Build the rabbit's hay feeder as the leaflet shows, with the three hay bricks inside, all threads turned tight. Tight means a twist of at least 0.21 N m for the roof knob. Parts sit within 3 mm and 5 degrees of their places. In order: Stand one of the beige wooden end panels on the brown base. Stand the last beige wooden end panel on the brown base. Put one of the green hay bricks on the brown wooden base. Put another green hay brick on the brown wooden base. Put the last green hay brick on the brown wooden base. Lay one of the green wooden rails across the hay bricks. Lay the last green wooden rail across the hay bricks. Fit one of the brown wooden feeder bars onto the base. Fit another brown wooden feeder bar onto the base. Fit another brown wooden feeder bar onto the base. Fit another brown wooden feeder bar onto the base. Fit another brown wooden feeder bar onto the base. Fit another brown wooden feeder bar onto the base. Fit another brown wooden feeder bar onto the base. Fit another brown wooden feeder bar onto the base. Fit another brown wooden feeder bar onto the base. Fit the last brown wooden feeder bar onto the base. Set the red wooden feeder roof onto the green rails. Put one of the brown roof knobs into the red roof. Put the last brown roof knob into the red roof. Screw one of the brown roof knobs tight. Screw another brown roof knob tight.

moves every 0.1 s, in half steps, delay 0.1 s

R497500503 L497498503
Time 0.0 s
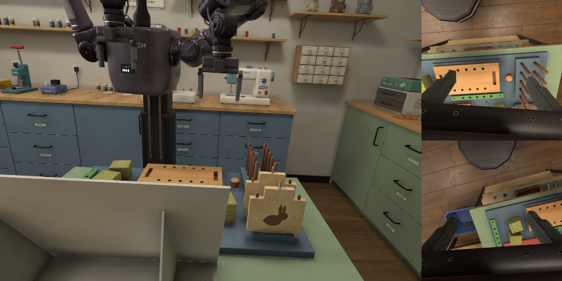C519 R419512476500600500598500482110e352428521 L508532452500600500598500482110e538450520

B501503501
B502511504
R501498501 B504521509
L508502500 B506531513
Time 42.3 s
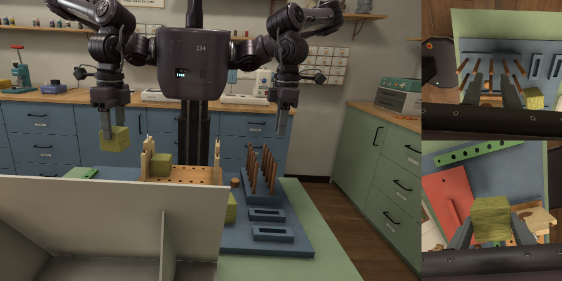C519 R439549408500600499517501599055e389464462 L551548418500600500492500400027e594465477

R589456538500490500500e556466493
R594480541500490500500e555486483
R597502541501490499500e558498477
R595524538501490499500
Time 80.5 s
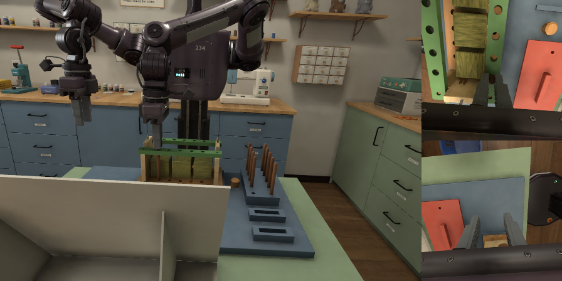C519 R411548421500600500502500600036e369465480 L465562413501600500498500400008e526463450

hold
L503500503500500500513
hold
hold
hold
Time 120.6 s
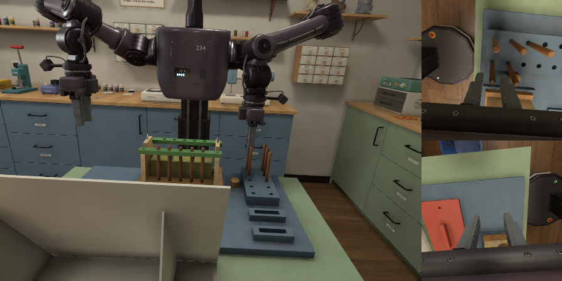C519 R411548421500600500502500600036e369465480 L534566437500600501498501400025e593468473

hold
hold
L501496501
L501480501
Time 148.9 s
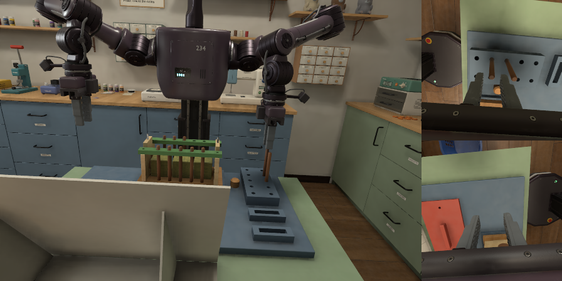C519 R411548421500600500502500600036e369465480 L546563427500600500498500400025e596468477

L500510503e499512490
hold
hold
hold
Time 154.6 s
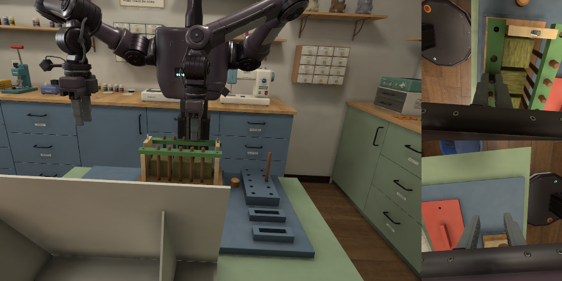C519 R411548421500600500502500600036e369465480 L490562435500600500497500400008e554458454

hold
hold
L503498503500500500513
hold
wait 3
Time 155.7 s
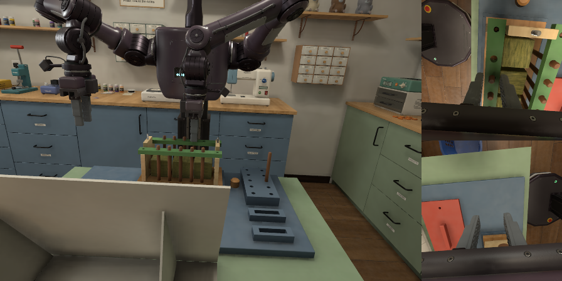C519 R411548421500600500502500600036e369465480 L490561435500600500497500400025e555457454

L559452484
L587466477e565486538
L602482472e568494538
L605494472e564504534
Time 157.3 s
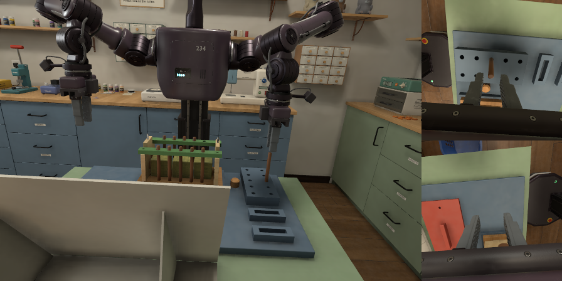C519 R411548421500600500502500600036e369465480 L547560418500600500497500400025e591466473

hold
hold
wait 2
L498510504
L497522506
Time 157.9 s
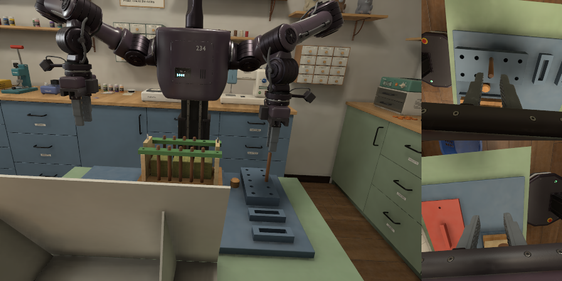C519 R411548421500600500502500600036e369465480 L547560418500600500497500400025e591466473

L500526506
L503520503e500518489
L500510503500498500500
L500502503
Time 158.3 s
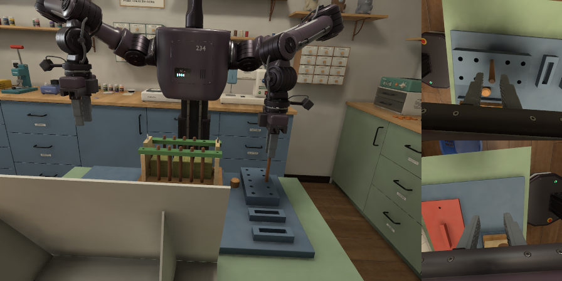C519 R411548421500600500502500600036e369465480 L546565418500600501497501400025e592469471

hold
L500498503500500500474
hold
hold
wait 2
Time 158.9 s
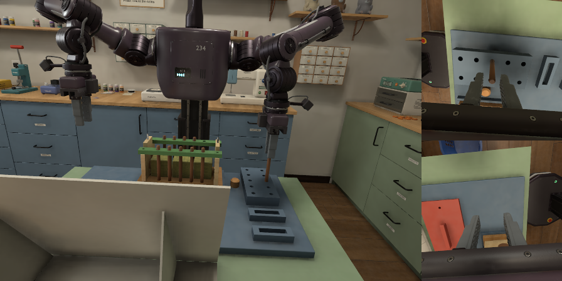C519 R411548421500600500502500600036e369465480 L546565418500600501498501400020e592469471

hold
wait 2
L501496501
L501480501
L500460503
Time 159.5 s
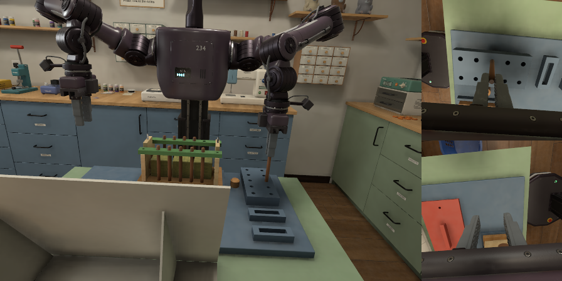C519 R411548421500600500502500600036e369465480 L547565418500600501498501400008e592469471

L497448503
L491440505
L473432512
L452426519e475462499
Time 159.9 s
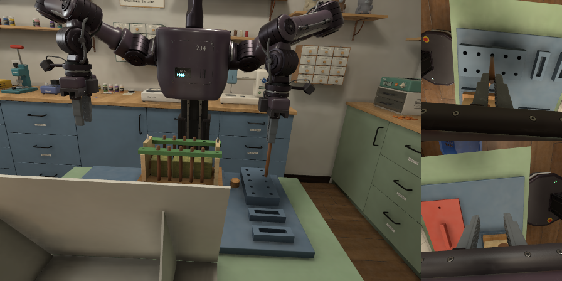C519 R411548421500600500502500600036e369465480 L545553419500600500498500400008e592466474

L434428525e460448498
L422432528e453444497
L417438530e446444498
L415446532e445448499
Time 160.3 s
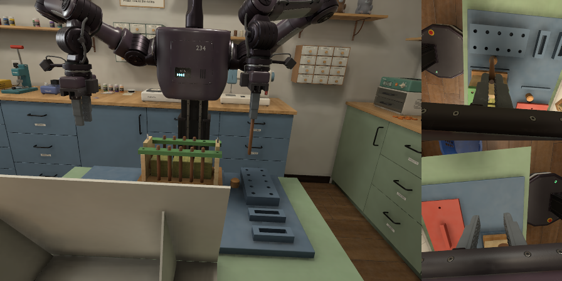C519 R411548421500600500502500600036e369465480 L530537424500600500498500400008e585455474

L414450533e445460493
L414454533e442460496
L414462533e439460499
L419468530e444472495
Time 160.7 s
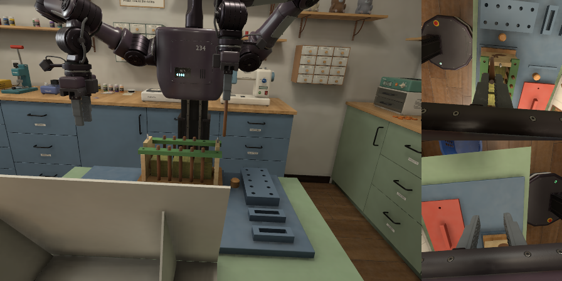C519 R411548421500600500502500600036e369465480 L510527431501600500498500400008e573445474

L438484524
L461500517
L484504509
hold
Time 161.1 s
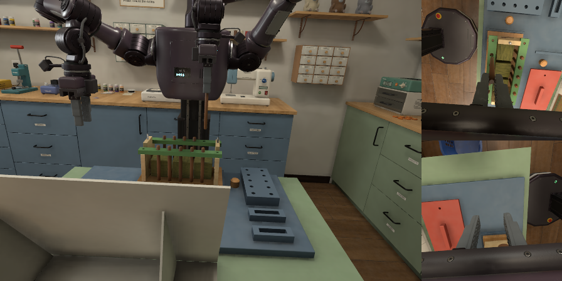C519 R411548421500600500502500600036e369465480 L497524435500600500498500400008e563441473

L503500503
hold
hold
hold
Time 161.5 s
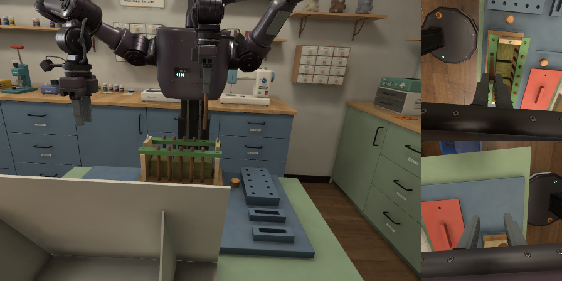C519 R411548421500600500502500600036e369465480 L498524435500600501498501400008e563441472

hold
L504498502
hold
hold
L503500503
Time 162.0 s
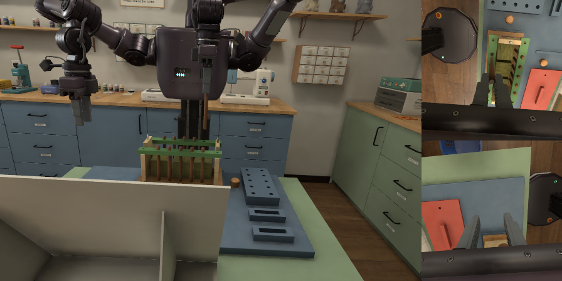C519 R411548421500600500502500600036e369465480 L498524435500600501498501400008e563441472

hold
L501510501
L500530503
L500540503
L500534503
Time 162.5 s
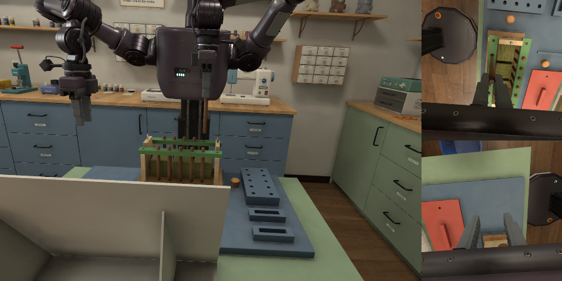C519 R411548421500600500502500600036e369465480 L497529435500600501498501400008e563442471

L501526501500502503500
L503524503
L504526504e495506491
L503532503
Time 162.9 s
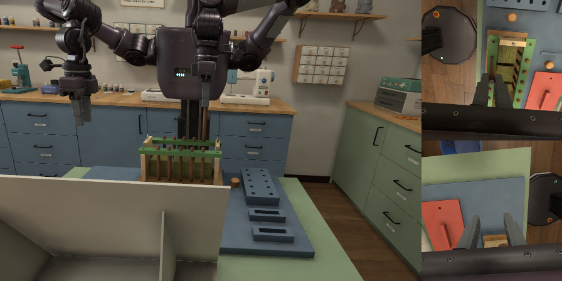C519 R411548421500600500502500600036e369465480 L497535435499600501497501400008e564445468

L501544501
L501560501
L501568501
L501568501
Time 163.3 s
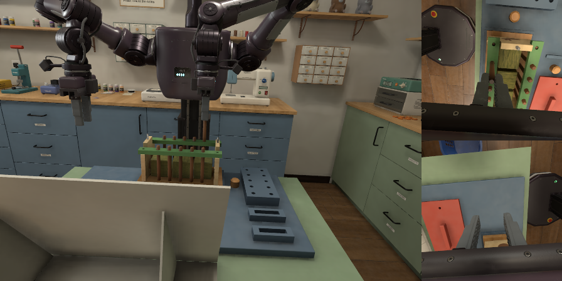C519 R411548421500600500502500600036e369465480 L497547435499600501497501400008e563449464

L503558503
L501542504e488516484
L503530503
L503524503
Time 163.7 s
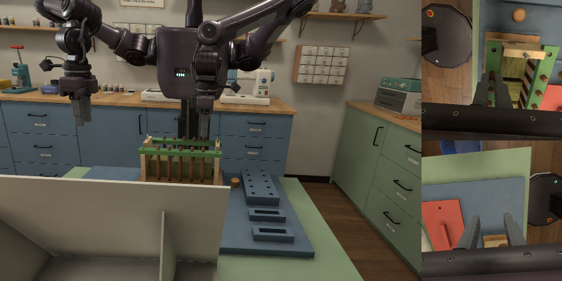C519 R411548421500600500502500600036e369465480 L497559435499600501497501400008e561454458

L503518503
L501508501
L501502501
hold
hold
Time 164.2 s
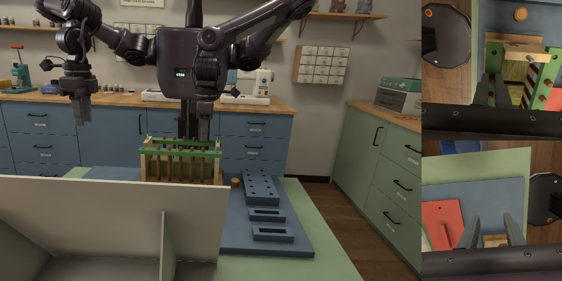C519 R411548421500600500502500600036e369465480 L497562435499600501497501400008e561456457

R515506486 L501502501500498500513
R528516469
R539526451 L504502502500500500500
R549532438499500499500
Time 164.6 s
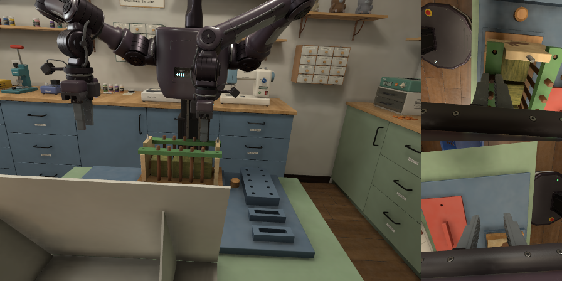C519 R415550416500600500502500600036e372465476 L497562435500600500498500400012e560456457

R555534433 L501500501
R557534432499500499500e571510435
R557536432
R554536432499500499500 L501494504
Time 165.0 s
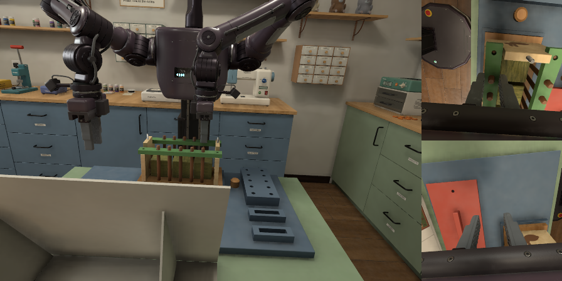C519 R427559400501600500502500600036e385467462 L497562435500600500498500400021e560456457

R554538432 L503476503
R554540432497500497500 L507456499
R552538436 L533446492
R546536444499500499500 L562448484e546480539
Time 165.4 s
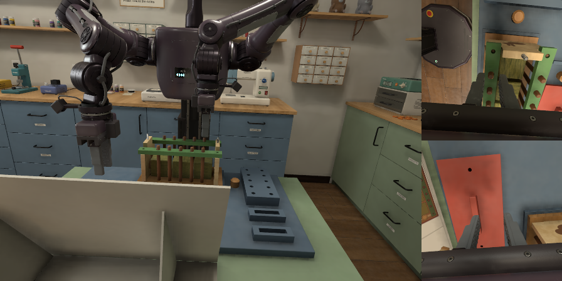C519 R439568384503600500502500600036e402474450 L499556434500600500498500400021e562454459

R536530459 L583460478e552486542
R521522475 L593472472e555500536
R507510490e524528491 L595482470e560522527
L595486470e554526524
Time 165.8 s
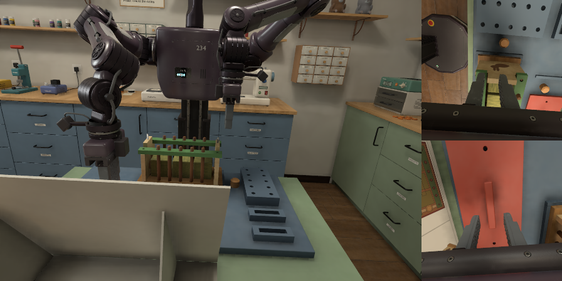C519 R445574376503600500502500600036e417482445 L518548428499600500498500400021e575452468

L595492470e543518526
L593494472
L590496474
R500498503 L583500475497500497500
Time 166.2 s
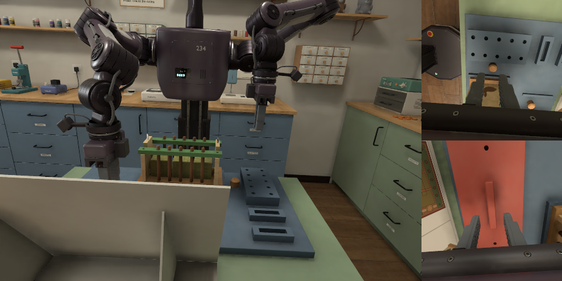C519 R445574376503600500502500600036e417483444 L539546422499600501498501400021e586456475

L563506480
L539508489
L517504495
L503500500
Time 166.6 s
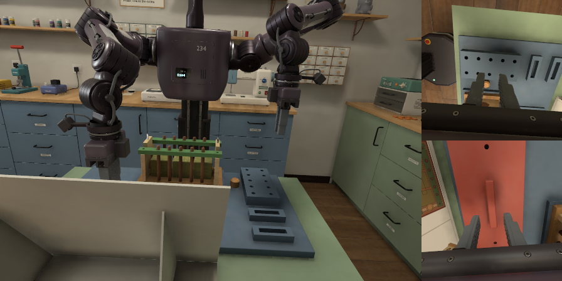C519 R446574376503600500502500600036e417483444 L552548418500600500498500400021e591459479

hold
hold
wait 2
R496500504 L497498503
L494496503
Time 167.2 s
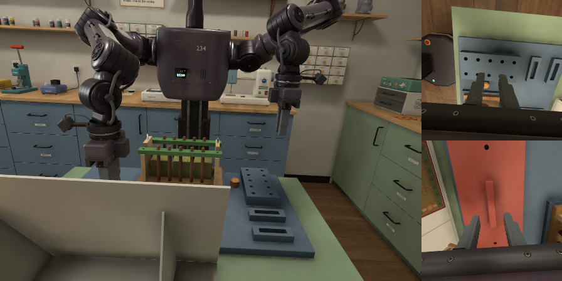C519 R446574376503600500502500600036e417483444 L552548417500600500498500400021e591459479

hold
hold
hold
R497520506
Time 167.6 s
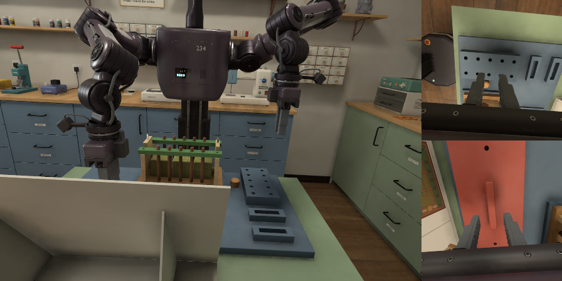C519 R445574376503600500502500600036e417483444 L551548417500600500498500400021e591459479

R496540504500500497500
R497550503
R496550501499502499500
R499544501
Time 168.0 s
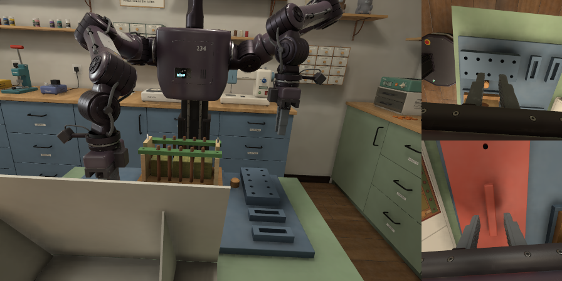C519 R445582376504600500502500600036e417488444 L551548417500600500498500400021e591459479

R498534504499500499500
R498518504
hold
R498498504
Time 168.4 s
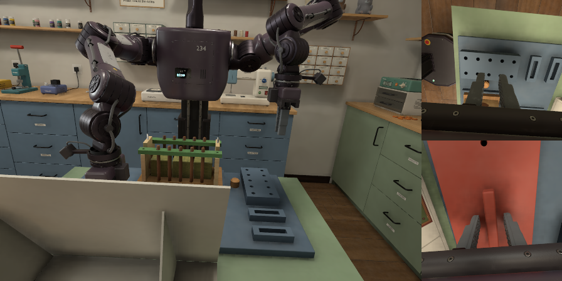C519 R445590376505600499502500600036e417493443 L551548417500600500498500400021e591459479

R498498504500500500464
hold
hold
hold
hold
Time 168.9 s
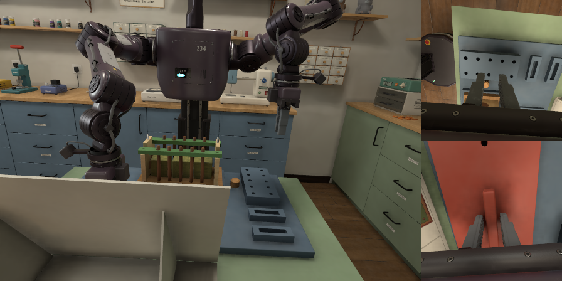C519 R445590376505600499502500600018e417493443 L551548417500600500498500400021e591459479

hold
R498496504
R498476504
R498450504
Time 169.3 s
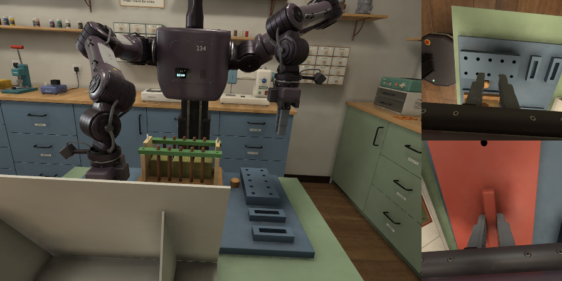C519 R445589376505600500502500600016e417493443 L551548417500600500498500400021e591459479

R500424506 L498498504
R502408511
R510402523
R522408536
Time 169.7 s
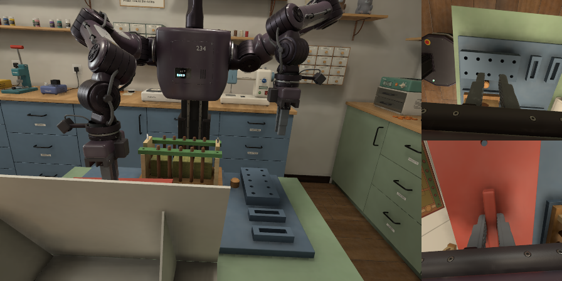C519 R446572377505600499502501600016e414484445 L551548417500600500498500400021e591459479

R533420551501500501500
R541428563e494450517
R548442570501500501500e498448518
R553452576501500501500e505450520
